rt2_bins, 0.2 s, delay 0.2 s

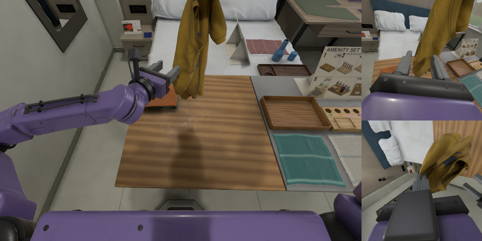R 604 -58 613, 70 -2 -71, -71 2 -70, 3. L 526 40 431, 88 -43 -21, -44 -90 0, 50. Base. Head 0 57. Camera 120 0 755, 54 0 -84, 0 -100 0

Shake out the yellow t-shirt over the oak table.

0 127 127 128 131 128 114 246 125 124 128 128 128 135 120 128 128 128 128 128
